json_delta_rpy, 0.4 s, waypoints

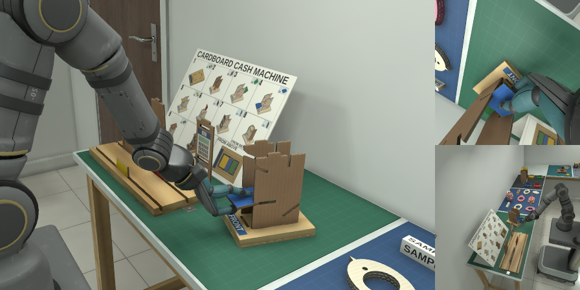R 504 35 54, 96 -26 -8, -7 6 -100, 0, tips 12 33 105, 15 45 105, 4 46 104. Base. Camera 34 -547 473, 52 76 -38, 83 -56 3

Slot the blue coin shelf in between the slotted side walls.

{"arm": {"position": {"x": 23.5, "y": -8.0, "z": -1.7}, "rotation": {"roll": 0.1, "pitch": 0.2, "yaw": -0.1}, "grip": 0.00, "thumb": {"thumb_x": 3.8, "thumb_y": 20.6, "thumb_z": -8.3}, "index": {"index_x": 2.0, "index_y": -11.0, "index_z": -4.0}, "middle": {"middle_x": 0.3, "middle_y": -5.3, "middle_z": -2.6}}, "base": {"forward": 0.2, "left": 0.0, "turn_left": 0.0}}
